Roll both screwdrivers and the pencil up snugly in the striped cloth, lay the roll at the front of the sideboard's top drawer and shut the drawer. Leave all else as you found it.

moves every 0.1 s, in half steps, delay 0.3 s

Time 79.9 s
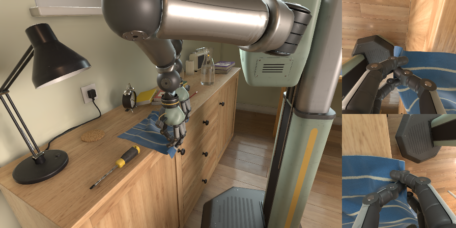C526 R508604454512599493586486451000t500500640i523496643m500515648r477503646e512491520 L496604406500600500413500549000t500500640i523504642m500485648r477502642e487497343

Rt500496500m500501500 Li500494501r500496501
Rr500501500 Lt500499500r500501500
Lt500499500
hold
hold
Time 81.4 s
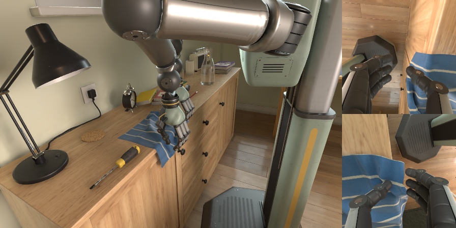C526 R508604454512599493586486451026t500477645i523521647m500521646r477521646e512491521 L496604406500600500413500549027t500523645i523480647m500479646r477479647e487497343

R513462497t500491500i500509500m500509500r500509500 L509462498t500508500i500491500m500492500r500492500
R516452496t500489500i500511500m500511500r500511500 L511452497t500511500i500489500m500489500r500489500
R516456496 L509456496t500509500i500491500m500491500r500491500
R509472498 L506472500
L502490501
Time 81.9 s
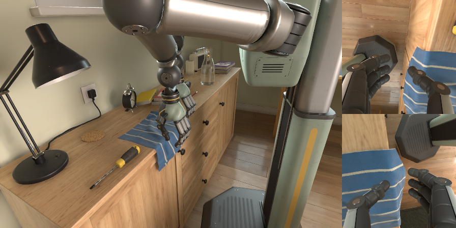C526 R509599454512599493586486451038t500471645i523527647m500527647r477527647e513488521 L497598406500600500413500549037t500528645i523473647m500473646r477473647e488494342

hold
R502500501
hold
hold
hold
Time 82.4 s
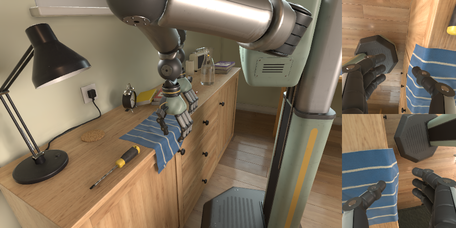C526 R510594453512599493586486451051t500465645i523534647m500534646r477534647e514485522 L498594406500600500413501549051t500535645i523466647m500466646r477466647e490491340

hold
R476506518501500502500e503496505 L473506524
R451514536504500507500e504496507 L444512545
R440518546506500510500e503500511 L431514554
R439518548506500510500e502506509 L431514556
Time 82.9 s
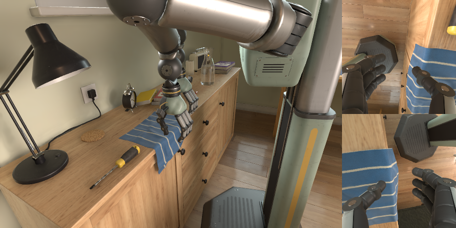C526 R510594454512599493586486451051t500465645i523534647m500534646r477534647e514485522 L497594406500600500413501549051t500535645i523466647m500466646r477466647e490491341

R442516544504500509500e502506509 L435514555
R445518543504500509500 L436514551501500502500
R448520540506500508500 L434512551
R456526532504500507500 L436514551e485508564
R474534518 L444522545
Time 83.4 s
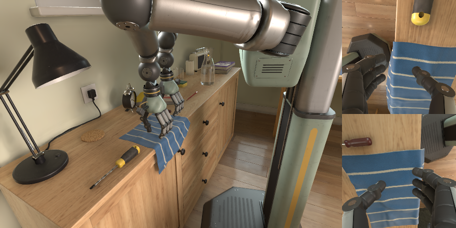C526 R493599466504600497587495451051t500465645i523534647m500534646r477534647e515485525 L478598421501600500413501549051t500535645i523466647m500466646r477466647e484493354

R492538508 L457530536
R499528502 L478534519
R491512502 L492534506
R479504507 L489522503
R465504513 L478510506
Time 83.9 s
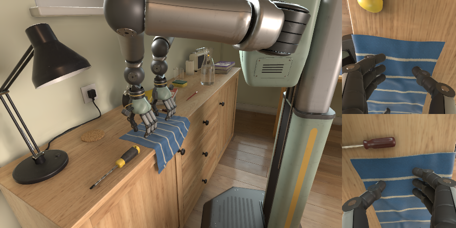C526 R485607471500600499587499451051t500465645i523534647m500534646r477534647e514490525 L464604432500600500413500549051t500535645i523466647m500466646r477466647e480496369

R455502519 L463512513t500502500
R453502520 L452512516r500502500
R454502518e495504488 L448510517t500504500
R456502517 L450510517i500502500r500503500
R457502515e494516492 L450510515t500505501
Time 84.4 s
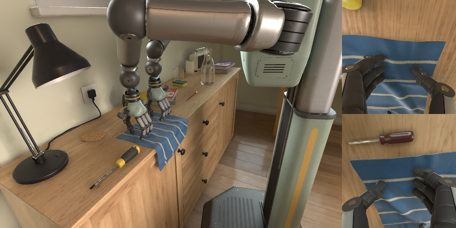C526 R477609474500600499587499451052t500465645i523535646m500534646r477534647e513492524 L457607435500600500413500549050t500533644i523465647m500466646r477464647e479500373

R456502517t500499500e493522494 L450510515r500503500
R456502517i500498500e493524494 L450510517t500504501i500502500r500503500
R458502516e493516488 L454510517t500504501i500502500
R475502510e495508488 L473510509m500501500
Re499504498 L491510502t500505501i500502500
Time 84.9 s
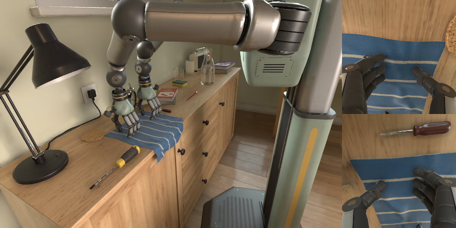C526 R465609479501600499587499451052t500465645i523535646m500534646r477534647e511495522 L443607440500600500413500549052t500535644i523465646m500465646r477465646e478501383

Ri500498501
Ri500498501
Lm500502501
hold
Li500501501
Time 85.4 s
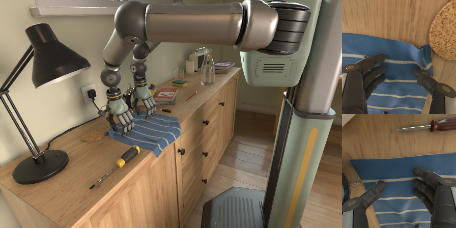C526 R460609481500600499587499451052t500464645i523534646m500534646r477534647e511496521 L438607442500600500413500549052t500536645i523466646m500466646r477466646e479503388

R515478498 L510486492
R532442496 L525452484
R553422494i500500499 L544426475t500500501m500499500r500499500
R572424493i500501499 L558422468t500497500i500499500
R557448497 L546446475
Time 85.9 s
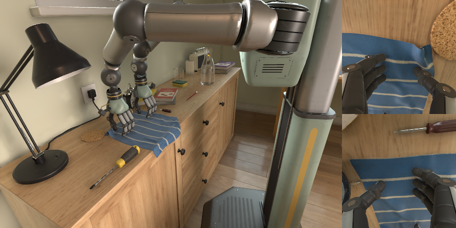C526 R462606480500600499587499451052t500464645i523533647m500534646r477534647e511495521 L439605441500600500413500549054t500538645i523467647m500467647r477468646e479502387

R523480500i500501500 L519478491i500499499r500499500
hold
hold
hold
hold
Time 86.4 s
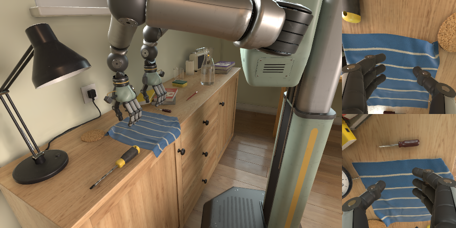C526 R474592480499600500587500451052t500464645i523534646m500534646r477534647e517485530 L449592436499600500413499549053t500536645i523466647m500466647r477467646e480492375

R507496498
L505496497
R502498499
hold
hold
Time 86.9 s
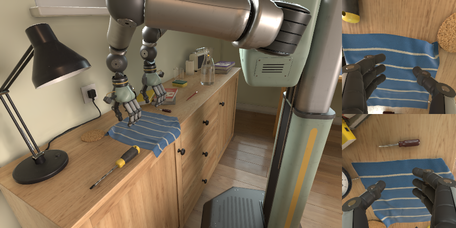C526 R473592479500600500587500451052t500464645i523534646m500534646r477534647e517485530 L449592436500600500413500549053t500536645i523466646m500466647r477467646e480492375

hold
Ri500501500r500501500
Rt500493503i500510501m500507502r500512502
Rt500481504i500536500m500520503r500531502
Rt500470503i500554492m500529502r500549494
Rt500468498i500554484m500532498r500549487
Rt500477497i500530488m500523497r500539482
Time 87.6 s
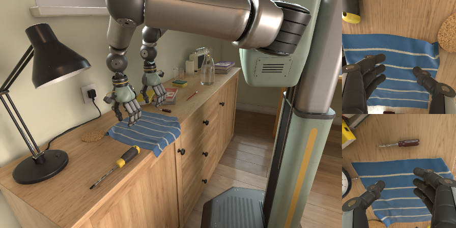C526 R473592479500600500587500451059t500461646i523539647m500538648r477540648e517485530 L449592436500600500413500549053t500536645i523466646m500466647r477467646e480492375

Ri500514491
Rt500491498i500509493r500511491
Rt500495498r500504496
R511498507t500500499m500498500r500503497 L508498494499500502500
R540494528t500506500i500502498m500494500 L531498471502500515500e507490450
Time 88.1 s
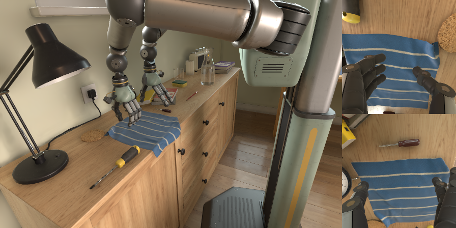C526 R473592479500600500587500451126t500428646i523596635m500574647r477599633e517485530 L449592436500600500413500549053t500536645i523466646m500466647r477467646e480492375

R570488548t500509500m500491500 L553498448507502527500e516486411
R584484556t500510500m500490500e548480567 L565498437508502531500e522490402
R584486556t500510499m500490499 L559498435508502531500
R582488557t500508499m500490499 L546500432507502527500
R579490561t500506499m500490499 L529500425505500518500
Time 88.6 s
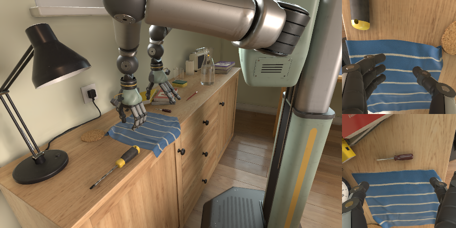C526 R483591487500600500587500451117t500432646i523601631m500566647r477599633e522483537 L455592428486599503414487550053t500536645i523466646m500466647r477467646e482490364

R576492564t500506500m500489500 L510500416502500509500
R570496569t500506500m500489500 L496498410
R562502577t500507500m500488496e575530566 L490498408
R554508583t500508500m500488491 L490500416e553532419
R548514590t500509500m500489487 L493500448
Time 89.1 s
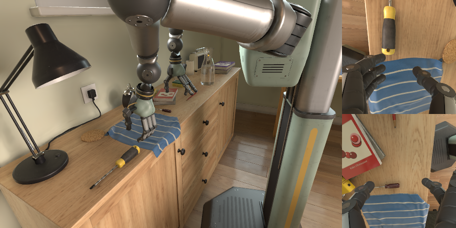C526 R505588503499600499587500451090t500442645i523600631m500551646r477599633e539480556 L463592407469595508419469549053t500536645i523466646m500466647r477466646e491491338

R544514589t500509498m500490488
R544514591t500509494m500490492
R544514591t500509491m500490496
R544512589t500509489m500490499
R543510578t500509488m500495500
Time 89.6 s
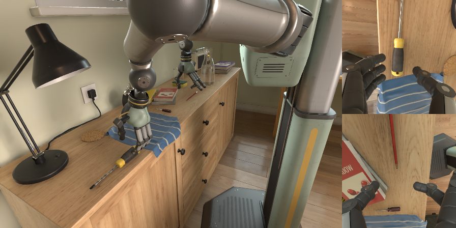C526 R518591526500600499587500451061t500453644i523600631m500532633r477599633e564489574 L460592393469595508419469549053t500536645i523466646m500466647r477466646e502496322

R525506546t500510491m500495500
Rt500508495
R500498500t500507499
Rt500506501
Rt500507501
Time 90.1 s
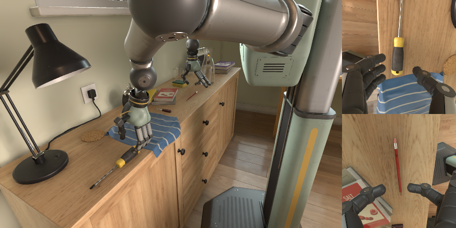C526 R528594545500600499587500451037t500467630i523600631m500522631r477599633e588500581 L461592393469595508419469549053t500536645i523466646m500466647r477466646e501496322

Rt500504499i500501499m500494498r500503497
R500498500t500501500i500502498m500500501r500504496
R498500499t500502500m500501501 L500500500
Ri500504496m500503501r500504496
hold
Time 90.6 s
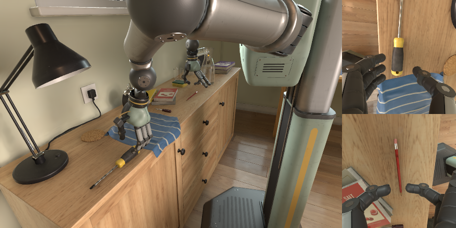C526 R527594545500600499587500451023t500477629i523600632m500518630r477598633e587500581 L460592393469595508419469549053t500536645i523466646m500466647r477466646e501496322

hold
R502526499i500503498e490514499 L502498499
R502556499r500504496e487526503
R502566501i500503497e485528502
R502560501i500501499e484530500
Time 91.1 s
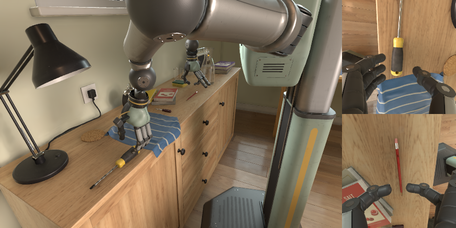C526 R527595545500600499587500451025t500478629i523600632m500520631r477598633e587500580 L460592393469595508419469549053t500536645i523466646m500466647r477466646e501496322

R502546501e486526498
R502530499r500504496e492518500
R501524498e492514500
R502522499e494514500
R502514501r500504497e494506498
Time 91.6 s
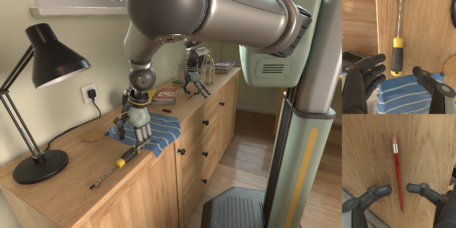C526 R527610545500600499587499451024t500478629i523602629m500520631r477598633e583507581 L460592393469595508419469549053t500536645i523466646m500466647r477466646e501497322

Rr500503497e494502498
R504508499502500501500r500503497
R504508499m500498500
Rt500503500i500496503m500495499r500500499
R504506499t500505499i500494505m500492497r500496503
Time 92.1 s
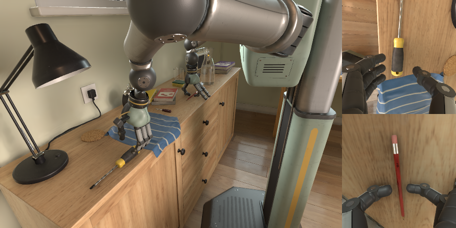C526 R527613545500600499587499451024t500479628i523602629m500520630r477600631e583509581 L460592393469595508419469549053t500536645i523466646m500466647r477466646e501496322

R504504499i500494505r500493506
Rt500504499i500494505m500495498r500492506
Rt500503500i500494505m500496500r500492506
Rt500503499i500494505
Rt500504500i500494505m500497500r500494505
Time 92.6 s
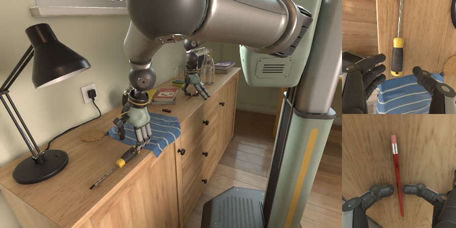C526 R527613545501600499587498451013t500482627i523600632m500513627r477598633e582509581 L460592393469595508419469549053t500536645i523466646m500466647r477466646e501497322

Rt500504500i500494505m500497500
Rt500504500m500497500
Rt500504500i500493506m500497500r500492506
Ri500491506m500498500r500491506
Rt500502500i500492506m500498500r500493505
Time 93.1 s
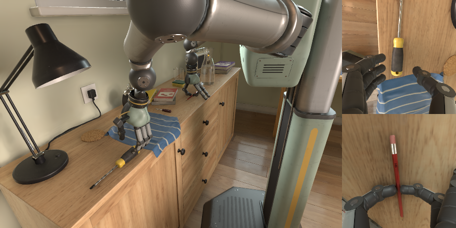C526 R527613545502600498587498451004t500487627i523599632m500509627r477598633e582509581 L460592393469595508419469549053t500536645i523466646m500466647r477466646e501496322

R500500500500500500500i500494504r500495504
Ri500494505r500494505
Ri500495504m500497499
R502500501r500498501
Ri500498501
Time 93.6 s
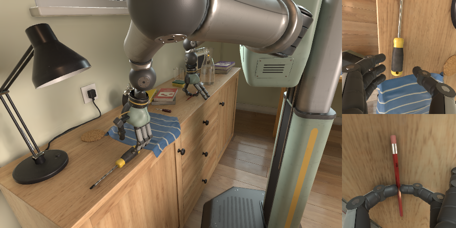C526 R527613545504600498587496451002t500489627i523596635m500509629r477596635e581509581 L460592393469595508419469549053t500536645i523466646m500466647r477466646e501497322

R502498501t500502500m500496499
R502492501
R502484501m500496498r500501499
R502470501t500503499m500495497r500502499
R502452499t500504498i500502498m500494496r500502498
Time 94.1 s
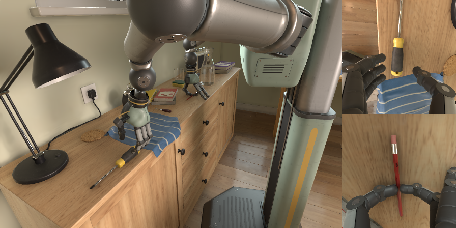C526 R527612545503600498587496451002t500489628i523593637m500508629r477593637e581509581 L460592393469595508419469549053t500536645i523466646m500466647r477466646e501496322

R502434499i500502499m500493496r500501499
R503434497t500504498i500501499m500492495r500499501
R503460497i500501499r500494504
R502488499
Ri500502499r500496502
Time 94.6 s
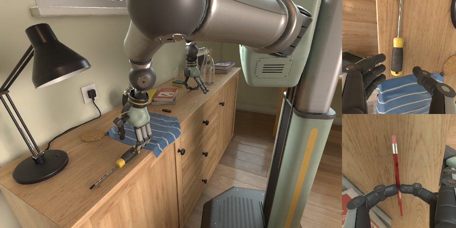C526 R527601545502600498587498451002t500489628i523589640m500508630r477592638e585507581 L460592393469595508419469549053t500536645i523466646m500466647r477466646e501496322

Ri500503498r500498501
Rr500497501
Rr500496502
R487498472
R464496434r500495502
R451494412e392470477
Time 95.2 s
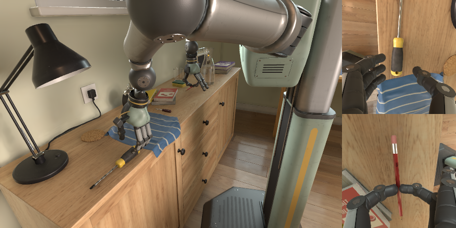C526 R527598545502600499587497451002t500489628i523587641m500508629r477585642e586506581 L460592393469595508419469549053t500536645i523466646m500466647r477466646e501496322

R450494408e392470471
R450494408t500504499r500498501e394476463
R452494408e396484455
R454494411e402488449
R452494410e408490444
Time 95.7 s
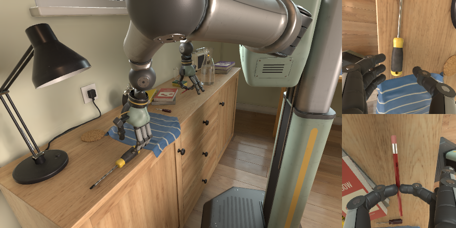C526 R518597529502600499587498451002t500489628i523586642m500508629r477579644e566500577 L460592393469595508419469549053t500536645i523466646m500466647r477466646e501496322

R452494410e412490437
R450494410e416486429
R452496410e422480423
R451498412e429482418
R449502414498500499500e435494418
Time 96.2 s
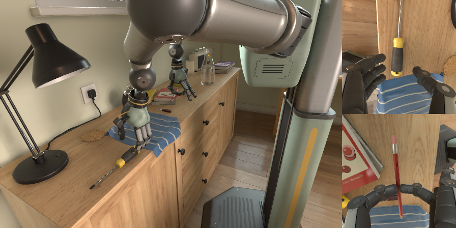C526 R504596504502600499587497451001t500489629i523586642m500508630r477578645e539497562 L460592393469595508419469549053t500536645i523466646m500466647r477466646e501497322

R446506417
R443508418498500499500
R443510418499500498500
R444508416
R445510419498500499500
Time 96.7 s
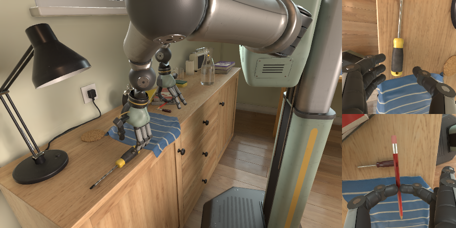C526 R490596479503600498587496451001t500489629i523586642m500508630r477578645e520494540 L460592393469595508419469549053t500536645i523466646m500466647r477466646e501496322

R447512421496500499500
R446516423m500491494
R461530444
R484548475500500500500e490530452
R495550496
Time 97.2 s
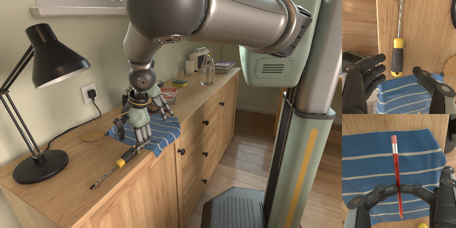C526 R474600456506600497587493451001t500489629i523586642m500508630r477578645e509499515 L460592393469595508419469549053t500536645i523466646m500466647r477466646e501496322

R499538502
R503522503
Rt500505497m500493496
R503504503
hold
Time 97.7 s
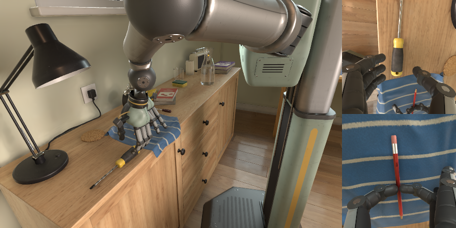C526 R468611448507600497587492451001t500489629i523586642m500508630r477578645e506506503 L460592393469595508419469549053t500536645i523466646m500466647r477466646e501496322

hold
Ri500503498
Rt500503498i500504497m500495497r500501499
Rt500498499i500508494m500501499r500505497
Rt500493500i500514489m500507500r500515491
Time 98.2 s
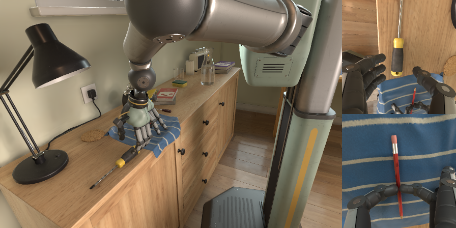C526 R468611448507600496587492451001t500490628i523587642m500509630r477580644e506507503 L460592393469595508419469549053t500536645i523466646m500466647r477466646e501496322

Rt500492501i500513490m500508501r500515491
Rt500493501m500508501r500514490
Ri500506495m500504501r500510492
hold
Ri500503498
hold
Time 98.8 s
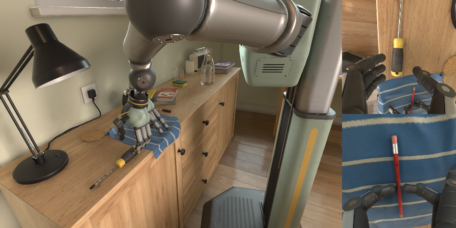C526 R468612448507600496587492451015t500483629i523596635m500515630r477596634e506507503 L460592393469595508419469549053t500536645i523466646m500466647r477466646e501496322

Ri500504497
Ri500504496
hold
Ri500503497
Ri500502498
